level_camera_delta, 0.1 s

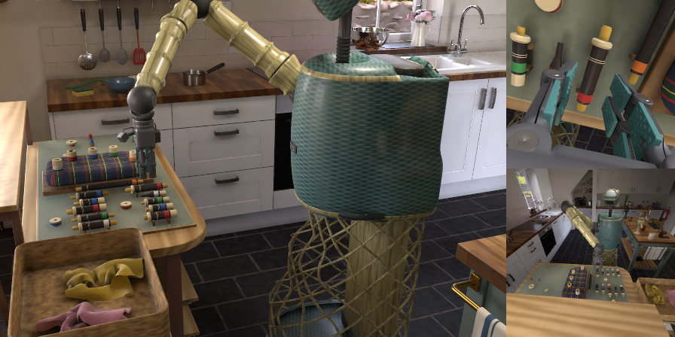R -336 645 1627, 0 100 0, -34 0 94, 43. Base. Camera 741, 0 36 93, 100 -1 0

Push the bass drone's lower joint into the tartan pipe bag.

R500518500 B500500500
